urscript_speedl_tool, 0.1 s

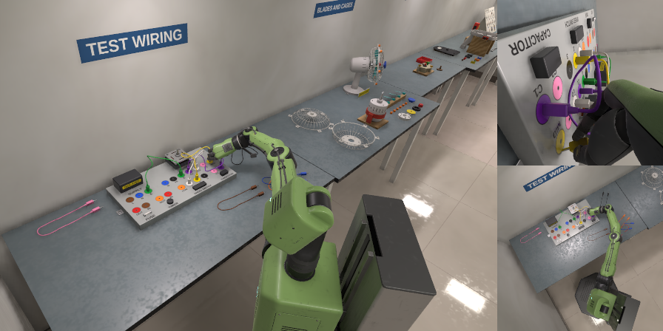R -95 900 1223, -59 66 47, -67 -7 -74, 0, tips 9 38 123, 17 56 125, 7 45 62, -10 44 55. Base. Camera 957, 5 61 79, 100 -9 0

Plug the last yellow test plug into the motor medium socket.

speedl(in_tool([0.000, 0.000, 0.000, 0.00, 0.00, 0.00]), a=5)
rq_move(255)
set_thumb([-0.008, -0.077, 0.038])
set_index([-0.009, 0.068, 0.040])
set_middle([0.000, 0.000, 0.000])
set_ring([0.000, 0.000, 0.000])
set_base([0.000, 0.000, 0.00])
